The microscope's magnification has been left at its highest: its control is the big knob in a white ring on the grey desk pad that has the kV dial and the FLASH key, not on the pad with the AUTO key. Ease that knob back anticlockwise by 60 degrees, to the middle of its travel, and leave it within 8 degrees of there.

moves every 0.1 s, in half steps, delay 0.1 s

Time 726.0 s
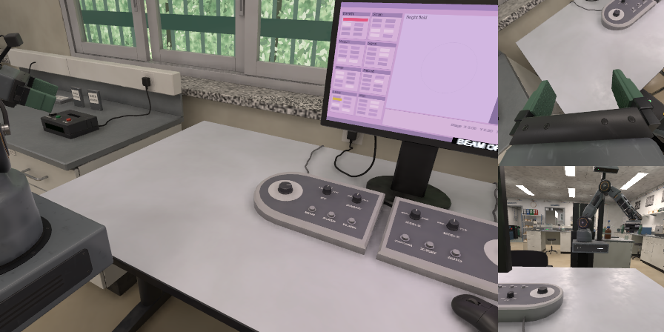C526 R386549445580547537542502409094e384468378

hold
R516502501500504500500
R542504500498512500500
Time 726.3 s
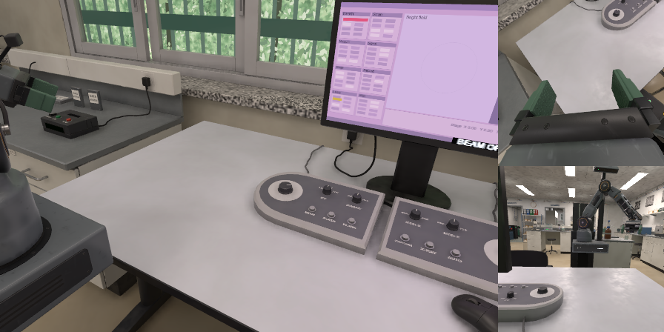C526 R387550445580547537541502409094e384468378

R572506501494520503500
R597508501492528503500
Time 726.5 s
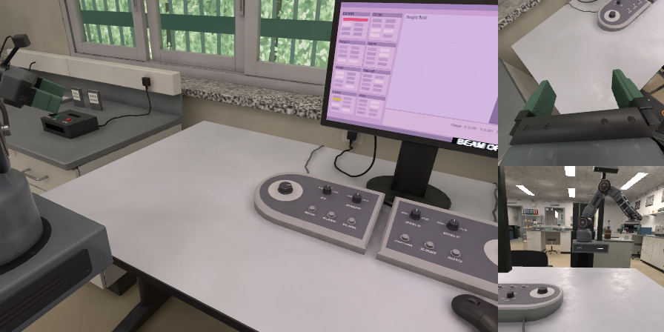C526 R394550446582548530534500406094e386468379

R610512500494534503500
R612514498494536505500
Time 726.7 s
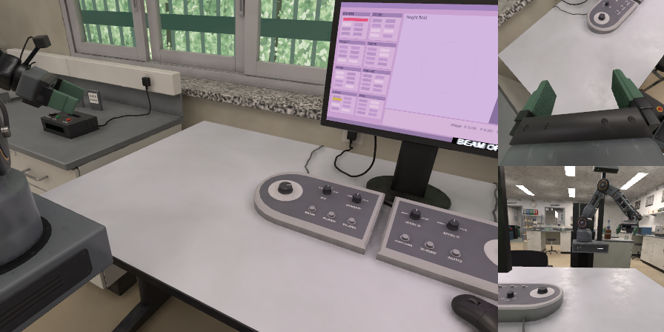C526 R406551446585550519522498403094e390468382

R610514498497536506500
R610514500497536506500
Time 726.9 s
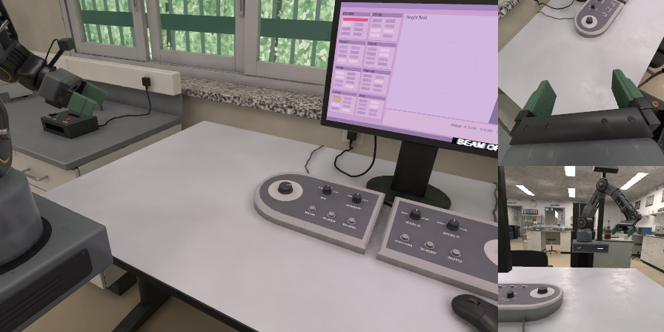C526 R418553445585552507509497400094e395468384

R610514500499536506500
R610516500501536506500
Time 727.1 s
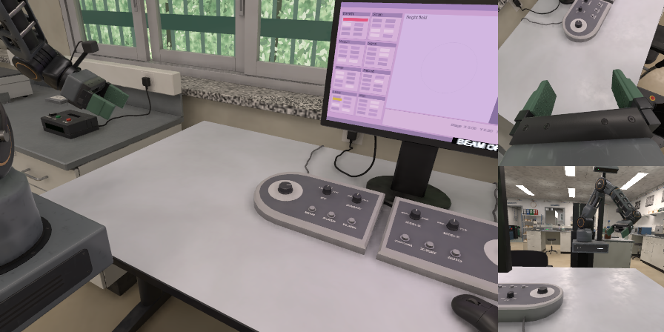C526 R430555445584554495496496400094e400469388

R610516500503536508500
R609518502503534508500
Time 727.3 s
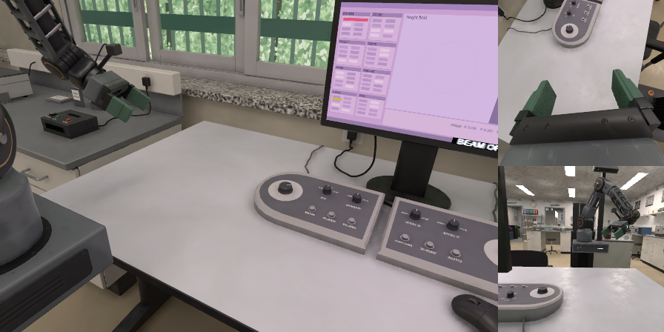C526 R442556445581557484483497402094e405471391

R609518502505534508500
R609520502507532507500
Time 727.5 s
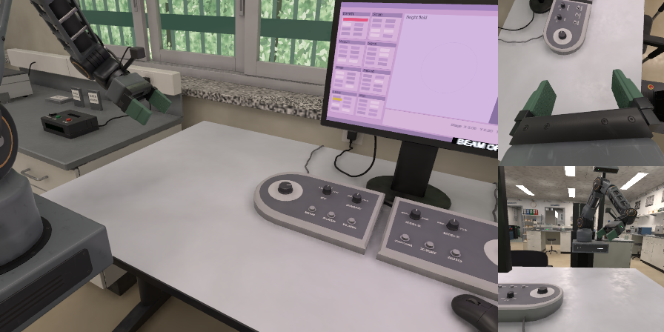C526 R453558445577559475471497404094e411473394

R609522502507530507500
R607524502509530507500
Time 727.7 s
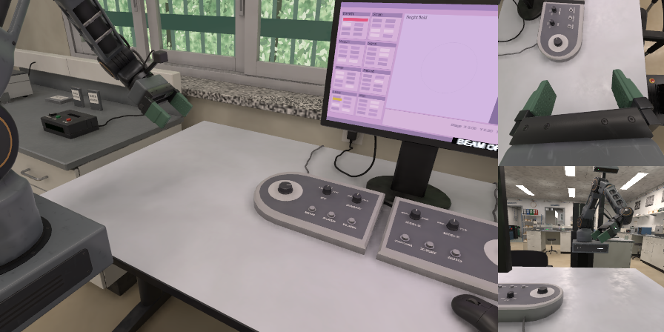C526 R465560445571562468460498408094e417476397

R607526504511528505500
R607528504511526505500
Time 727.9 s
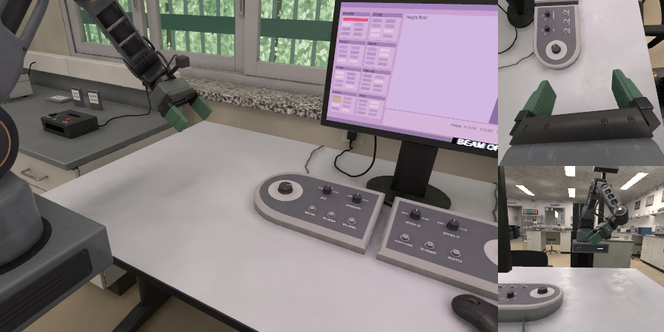C526 R476563446566565463450501413094e423480399

R607530504512524505500
R607532504514524505500
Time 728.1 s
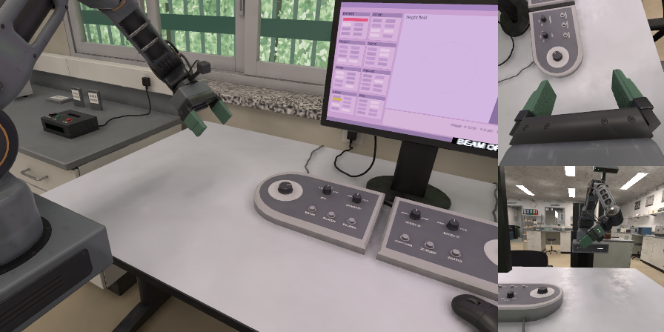C526 R487566446561568459442503418094e430485401

R605536503515522507500
R603542503517520507500
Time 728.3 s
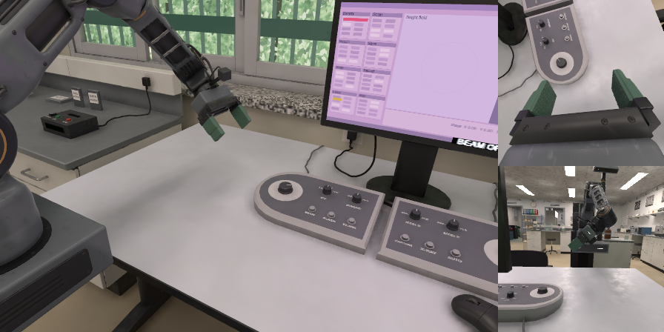C526 R499570446556572458435506424094e437490403

R601546503518518504500
R599552503518516504500
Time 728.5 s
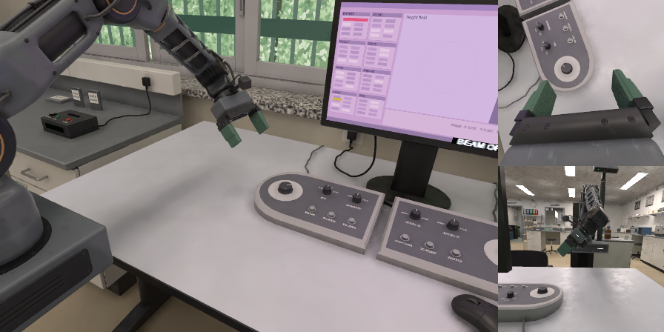C526 R509575446551575459430509429094e444497404

R591560502517512507500
R578566501517510509500
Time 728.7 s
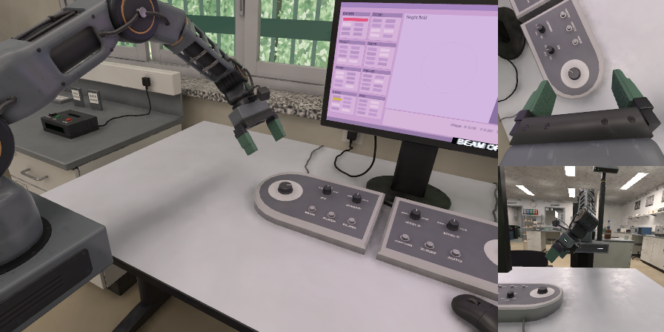C526 R519581446547579461426511434094e450505404

R556562501515508507500
R534552499511504507500
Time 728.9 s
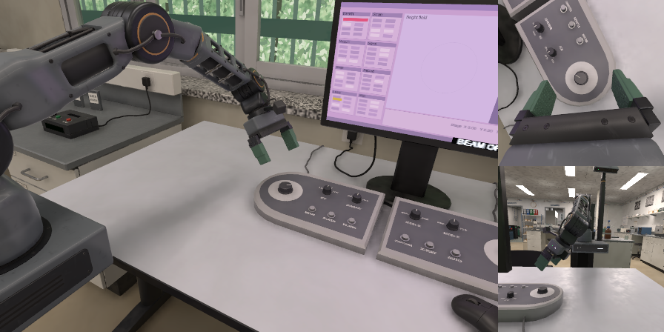C526 R526587446543582463423512437094e455512404

R516536501507500505500
R506518499
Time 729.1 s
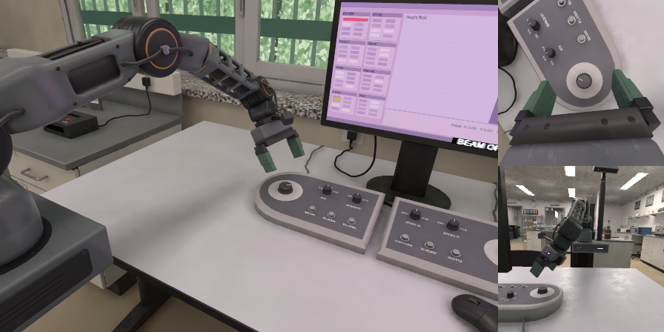C526 R528592445541584465423512438094e457516404

R502506500
hold
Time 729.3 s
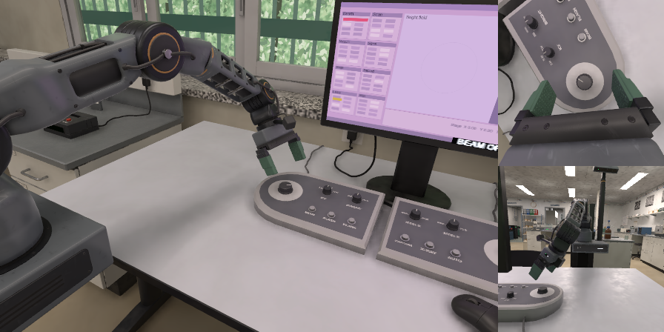C526 R528592445541584466423512437094e457516404

R500500502
hold
R498500500500500500464
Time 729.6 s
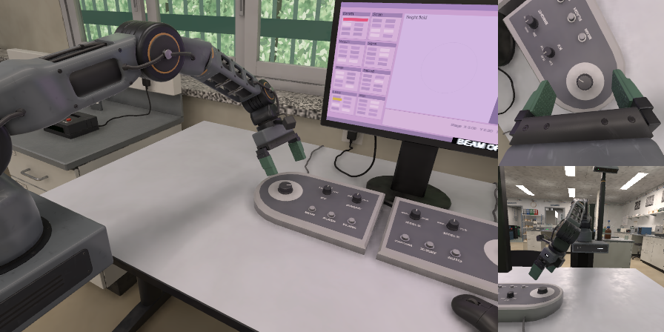C526 R528592446541584466423512437094e457516404

R498510502
R499524506
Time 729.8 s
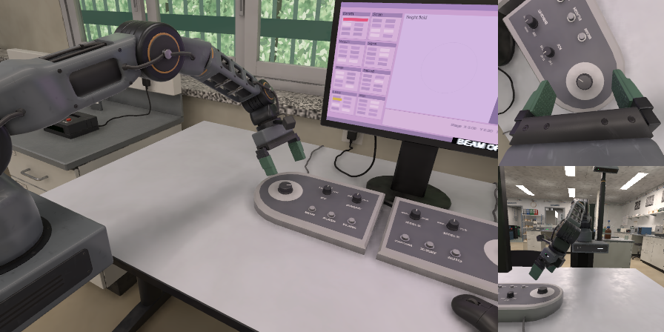C526 R528593446541584466423512437094e457517404

R501542508
R506554503
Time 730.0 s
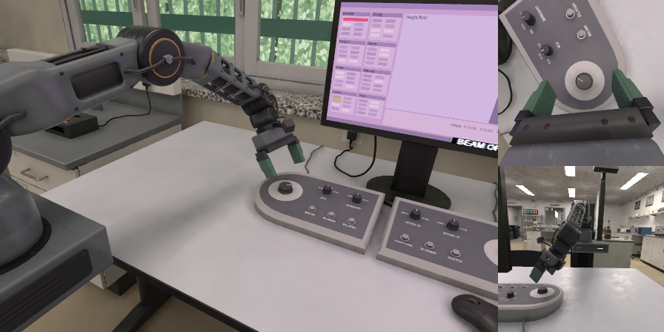C526 R528597447541584466423512437086e457520405

R510554499
R510544497500500498470
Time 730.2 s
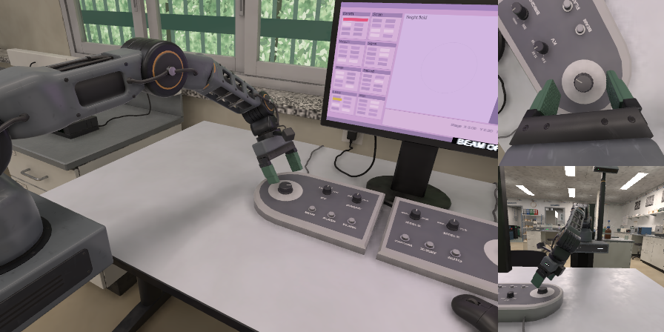C526 R529603446541584465423512438068e458526405

R508532497
R506522497
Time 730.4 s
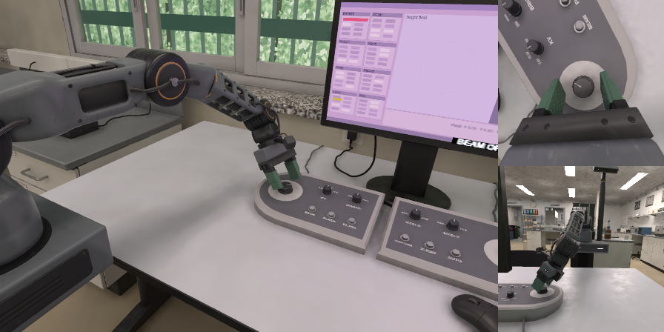C526 R530607446542584465423513438050e459529405

R504512498
hold
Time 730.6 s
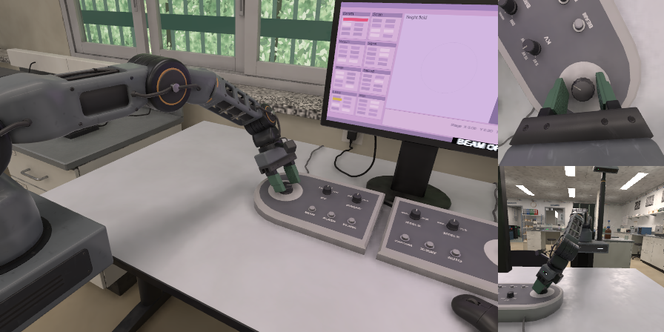C526 R530608446542584465423513438047e459531405

hold
R500500500500500500479
hold
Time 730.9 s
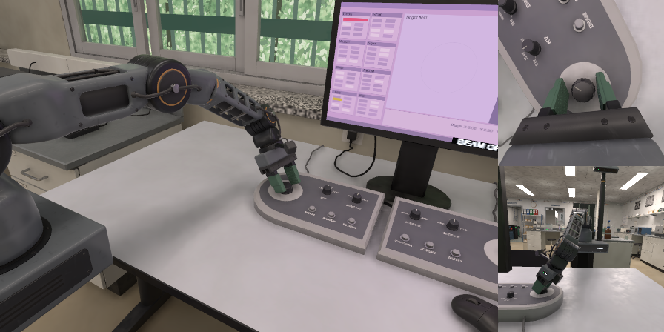C526 R530608446542584465423513437047e459531405

hold
hold
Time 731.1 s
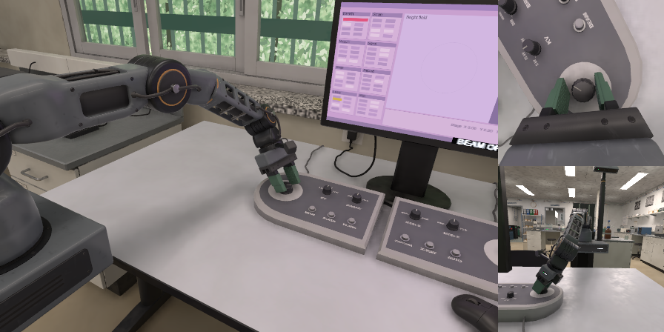C526 R530608446542584465423513438039e459531405

hold
hold
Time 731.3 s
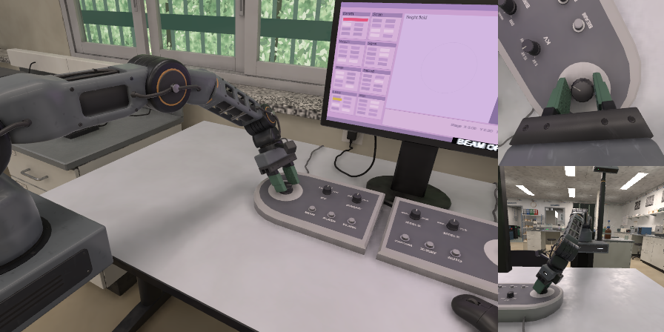C526 R530608446542584465423512438039e459531405

R500502502500498500500
R502502502500490500500
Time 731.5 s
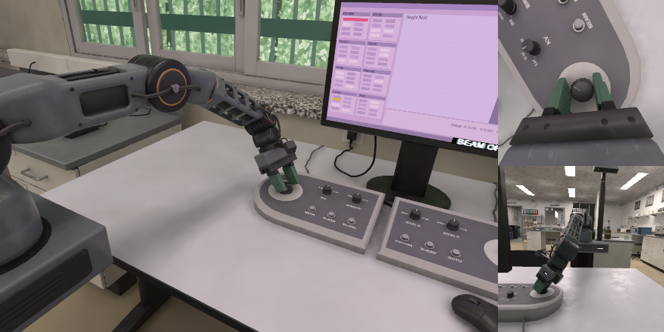C526 R530608446542584465423512437039e459531405

R502502502500480498500
R502502502498470496500
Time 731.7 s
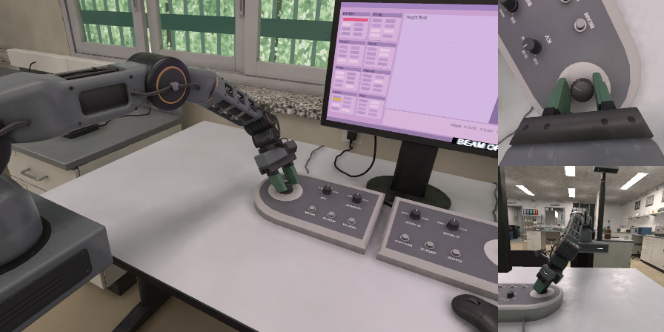C526 R530608446544584468427513432039e459528405

R502502504498464496500
R502502504498460496500
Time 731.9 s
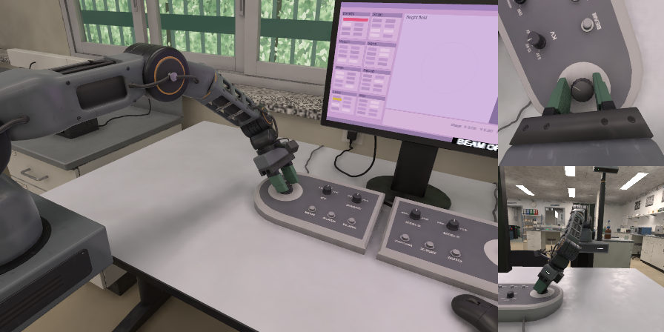C526 R531608446550582473437513423038e458523405

R502502504498460496500
R502502504498460496500
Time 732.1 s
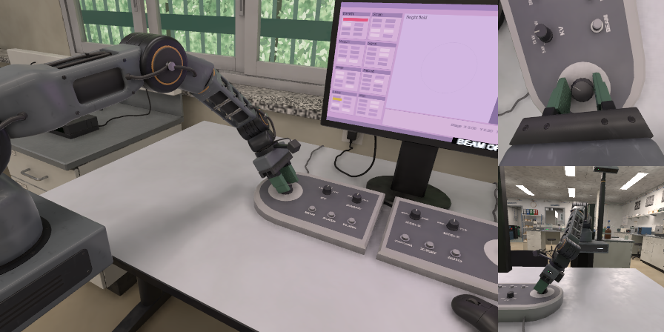C526 R531608447555581480450513415038e458519404

R502502504496460496500
R502502504496460496500
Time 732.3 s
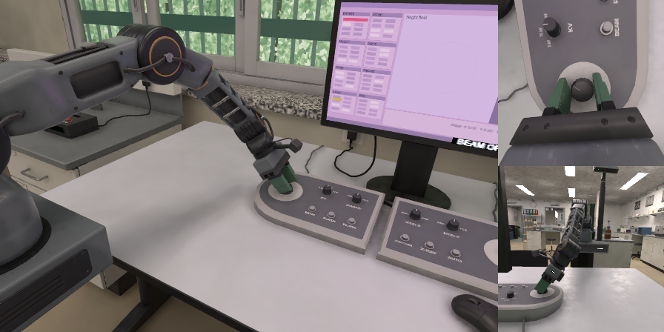C526 R531608447558580488463513408038e458516403

R502502504498460496500
R500502504498460498500
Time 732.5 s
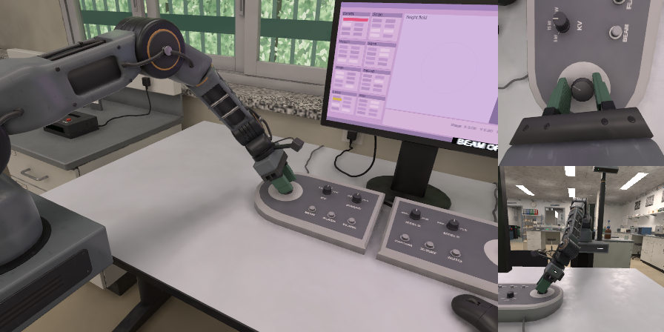C526 R531608447561579496477512403038e458513402

R500502504498462498500
R500502504498462496500
